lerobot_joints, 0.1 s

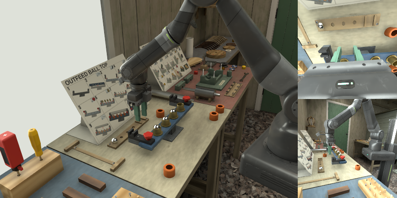R joints -26 50 79 0 51 12, 582 178 109, -1 0 -100, 24 -97 0, 38. Torso joints 502. Base. Camera -100 785 633, 65 -62 -44, -71 -70 -4
{"j1.pos": -25.6, "j2.pos": 50.0, "j3.pos": 78.7, "j4.pos": 0.1, "j5.pos": 51.5, "j6.pos": 11.9, "grip.pos": 34, "t1.pos": 502.4, "forward.pos": 0.0, "left.pos": 0.0, "turn_left.pos": 0.0}

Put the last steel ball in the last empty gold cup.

{"j1.pos": -28.8, "j2.pos": 54.4, "j3.pos": 72.0, "j4.pos": 0.4, "j5.pos": 53.5, "j6.pos": 14.9, "grip.pos": 34, "t1.pos": 502.5, "forward.pos": 0.0, "left.pos": 0.0, "turn_left.pos": 0.0}
